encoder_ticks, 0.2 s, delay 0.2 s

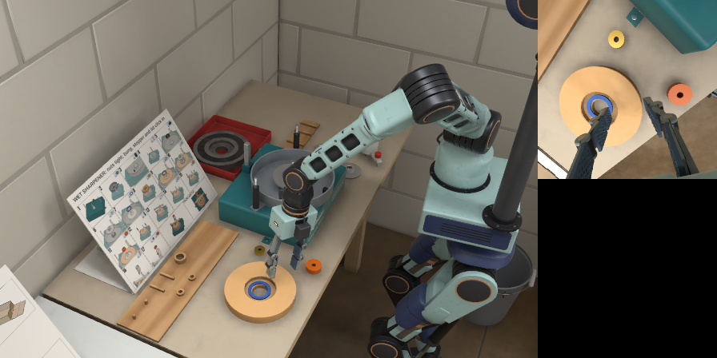R joints -74 47 -43 116 65 35 25, 397 301 848, 10 11 -99, -62 -77 -15, 60. Torso joints 381. Base. Camera 90 1328 2032, 25 -72 -64, -95 -33 1
1210,2583,1554,3365,2782,2442,2328,60,381,0,0,2048

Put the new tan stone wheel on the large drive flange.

1213,2591,1557,3362,2791,2442,2322,62,381,0,0,2048
